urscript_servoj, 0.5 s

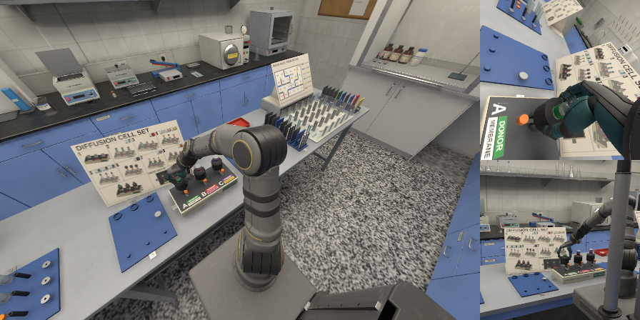R joints 42 21 44 114 27 28 -71, 486 66 127, -1 0 -100, 69 72 -1, 46, tips 11 9 105, 17 68 105, 3 68 106. Torso joints 575. Base. Camera 3 109 698, 54 -42 -73, -61 -79 0
servoj([0.7408, 0.3681, 0.7734, 1.9927, 0.4726, 0.4951, -1.2401])
rq_move(108)
set_thumb([0.011, 0.009, 0.105])
set_index([0.017, 0.068, 0.105])
set_middle([0.003, 0.068, 0.106])
set_torso([0.575])
set_base([0.000, 0.000, 0.0000])

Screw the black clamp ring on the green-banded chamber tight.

servoj([-0.1774, 0.1492, -0.0320, 2.1626, -0.2268, 0.1956, 0.2874])
rq_move(155)
set_thumb([0.016, 0.030, 0.101])
set_index([0.017, 0.056, 0.104])
set_middle([0.003, 0.061, 0.104])
